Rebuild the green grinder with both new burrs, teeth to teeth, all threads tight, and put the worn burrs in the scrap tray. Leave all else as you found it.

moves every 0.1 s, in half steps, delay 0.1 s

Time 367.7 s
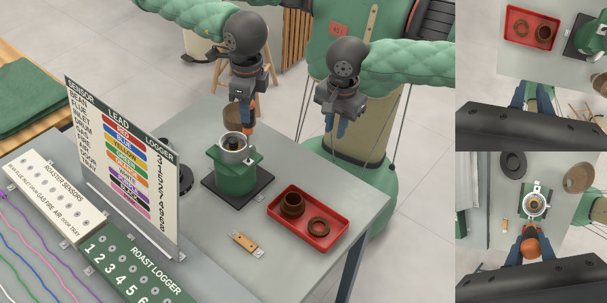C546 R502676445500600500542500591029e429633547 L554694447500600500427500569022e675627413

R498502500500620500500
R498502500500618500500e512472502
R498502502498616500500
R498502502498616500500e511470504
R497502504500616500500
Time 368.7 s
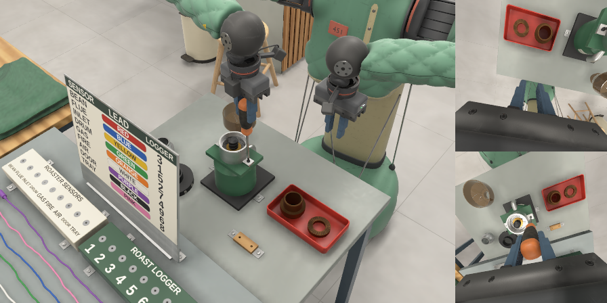C546 R501676445500600500555500417029e436614553 L554694447500600500427500569022e675627413

R499502506500614500500
R499502504500578500500
R501502504500534502500
hold
hold
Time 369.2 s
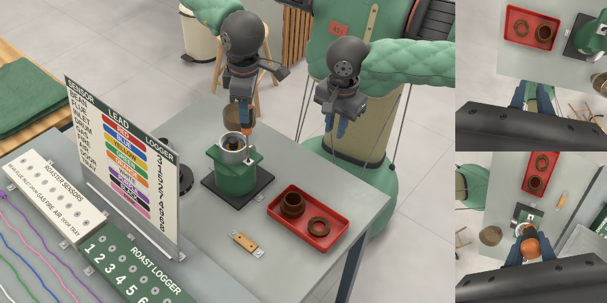C546 R501676445500600500481500402029e439606555 L554694447500600500427500569022e675627413

R499492504
R500486502500492500500
R500484502500452500500e494518487
R500490502500410500500e485536483
R500496502500386500500e479550480
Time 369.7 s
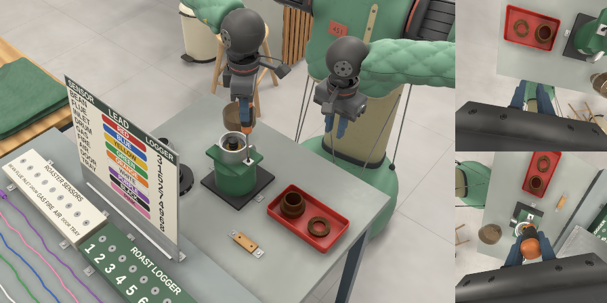C546 R501674445500600500494500400029e439606555 L554694447500600500427500569022e675627413

R500498500500382500500
R500498500500382500500e482552476
R502496500500382500500
R504496503500382500500e486546479
R504498503500382500500
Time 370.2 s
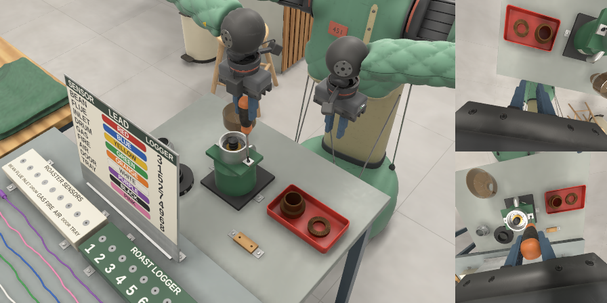C546 R501674444500600500583500444029e434618552 L554694447500600500427500569022e675627413

R502496502500384500500e490542480
R502498502500384500500
R503496505500382500500e491540482
R503498505500382500500
R503496505500382500500e493540482
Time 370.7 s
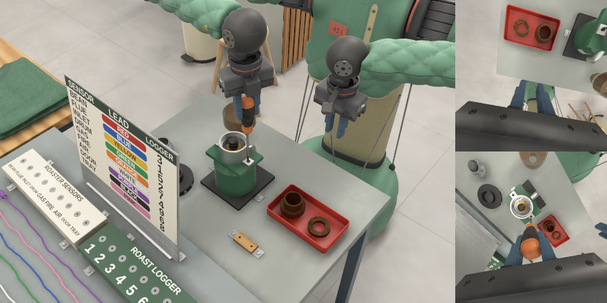C546 R502674445500600500590500544029e431628549 L554694447500600500427500569022e675627413

R501498504500382500500
R501496506498382500500e492538486
R501498506498380500500
R499498506500382502500e495536485
R499500506500382502500
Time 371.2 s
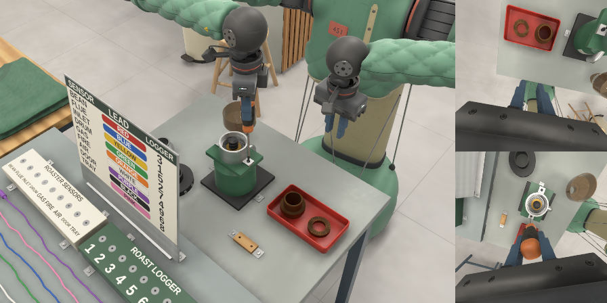C546 R502674445500600499505500600029e429636547 L554694447500600500427500569022e675627413

R499496506500382500500e496536487
R499496506500382500500
R497496504500382500500e499532486
R497498504500382500500
R497498504500386500500e498532487
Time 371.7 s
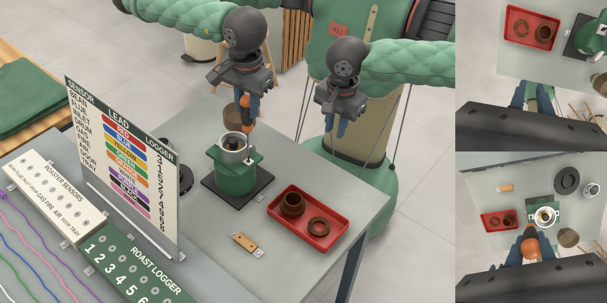C546 R502674446500600500416500554029e427644544 L554694447500600500427500569022e675627413

R499504504500424500500
R499506504500474500500
R502506502500536500500
R502504502498584500500e502490500
R504500503498608500500
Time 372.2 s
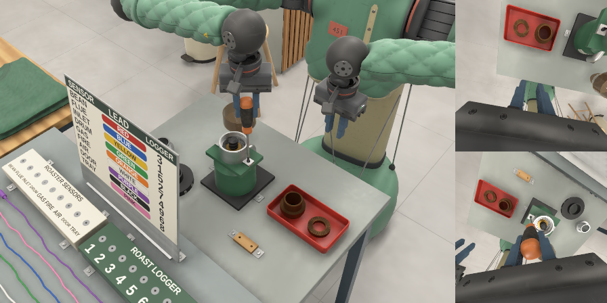C546 R501676446500600500401500512029e427648543 L554694447500600500427500569022e675627413

R502500502498614500500e504480503
R502502500500614500500
R500502498500614498500e506480501
R500502498500614500500
R500502500498614500500e506478501
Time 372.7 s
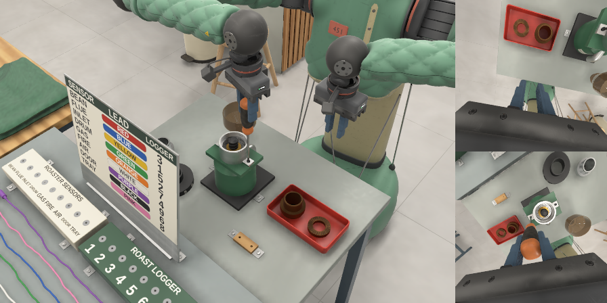C546 R502676446500600500457500590029e428641545 L554694447500600500427500569022e675627413

R500502500498616500500
R500502500498616500500e508476501
R500502500500616500500
R500502500500614500500e508476501
R498502500498616500500
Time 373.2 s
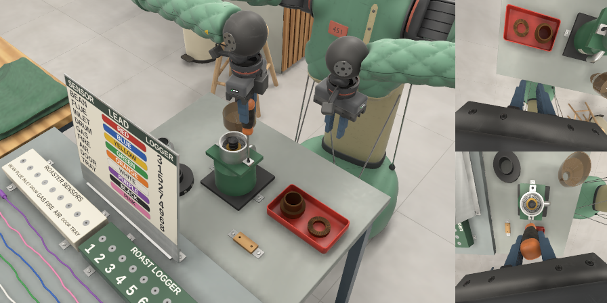C546 R502676445500600500555500584029e429634547 L554694447500600500427500569022e675627413

R498502502498614500500e509472504
R498502502498614500500
R498502502500614500500e509474504
R498502502500616500500
R498502502500614500500e512472502
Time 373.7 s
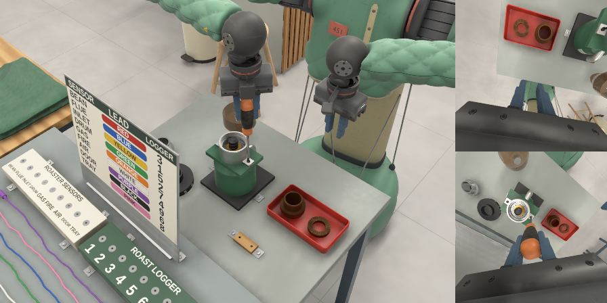C546 R501676445500600500600500496029e432625550 L554694447500600500427500569022e675627413

R497502504498616500500
R497502504498608500500e514470503
R499502504498576500500
R500502502
hold
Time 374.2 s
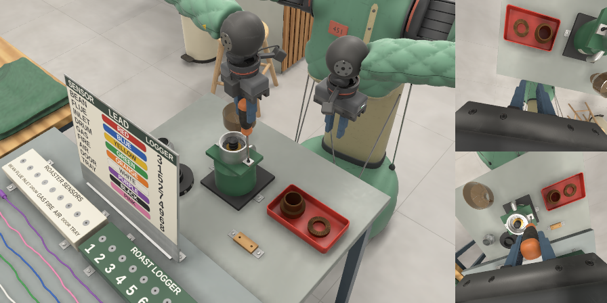C546 R501676445500600500559500419029e435616553 L554694447500600500427500569022e675627413

R500502502500504500500
hold
hold
R500496502498496500490
R500492502498492500500
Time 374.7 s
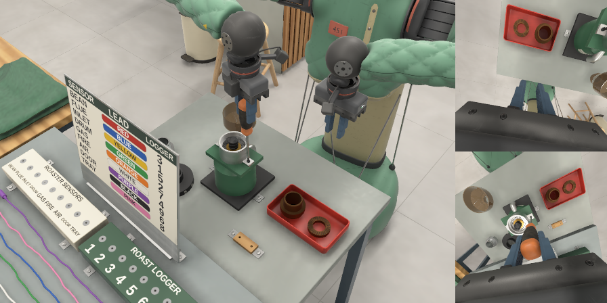C546 R501676445500600500556500417029e435616552 L554694447500600500427500569022e675627413

R500488502498488500500
R500488502498486500500
R501490504500486500500
R501490504500488500500
R501474504500492500500
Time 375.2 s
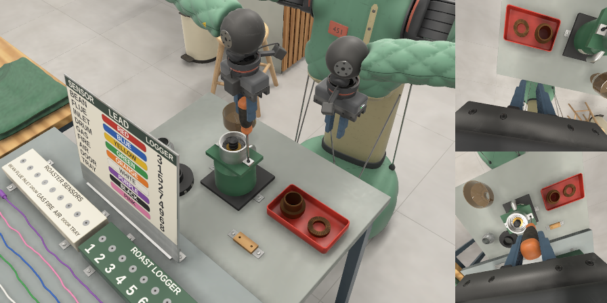C546 R501675445500600500564500423028e434617553 L554694447500600500427500569022e675627413

R500456502
R502444502498498498500e509486498
R508446501495496493500e504492501 L500496502500496502500
R524474502492492486500e494514499 L496492497506474509500
R540510502490488480500 L494488491513448517534e534516502
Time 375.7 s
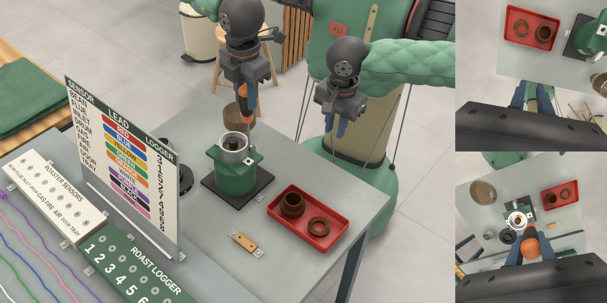C546 R502665445502600498567497426028e435613554 L554694447499600500427499568022e675627413

R557546501483482470500 L489484482524424525500e554524506
R565568500476478463500 L488478477531408528500e564532508
R569580501473478460500 L488476475542400526500e565540510
R569580501471478460500 L486476477548402523500e559538511
R567578500469478461500 L484476477555406521500
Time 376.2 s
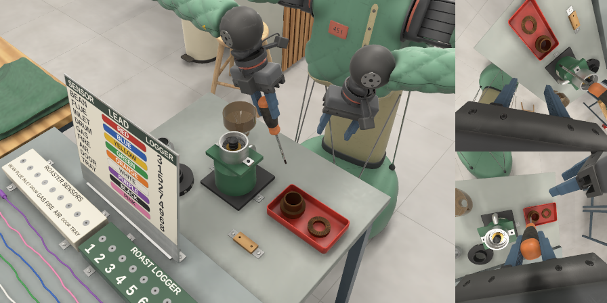C546 R516677444529594484573467440028e427629555 L552690442474595515404473503056e691632415

R565572502468480463500 L482478478560408517500
R553558502473484470500 L474488485567414513500
R538542503480488478500 L467500494570420509500e517534497
R520522502488494488500 L456522508556442506500e486518489
L449542523536466505500
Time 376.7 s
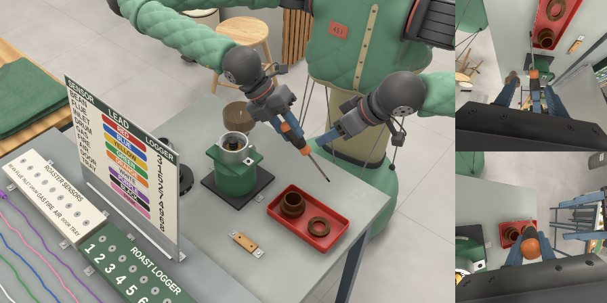C546 R531694443557577470567436464028e420655557 L546687437444577530440487421056e703642417

L448552529518484501500
L457544524
L470532519
L481522515500500502460
L490510510500500502460
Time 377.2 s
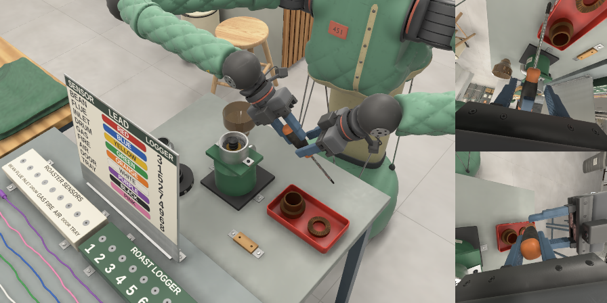C546 R532695443559575469566434465028e419656557 L534698442438571533453500412056e694642413

L497502506500500500460
L499496504498500500460
L500496502498500500468
hold
L500498502500500500500
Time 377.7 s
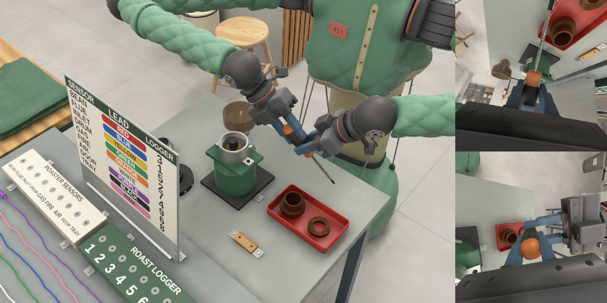C546 R532695443559575469566434466028e419656557 L533700443437570533453500412031e692642413

hold
hold
L499496504
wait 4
L497496504
hold
hold
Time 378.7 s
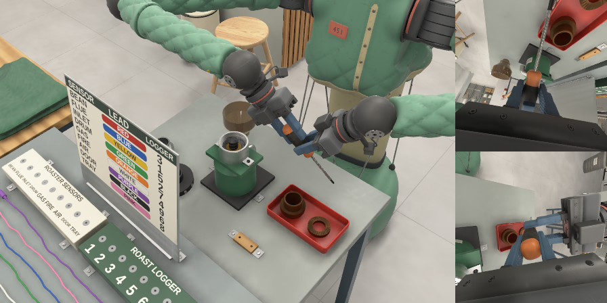C546 R532695443559575469567434465028e419656557 L533700443437570533453500412031e692642413

hold
R502498502500500500528
hold
hold
hold
R493488507
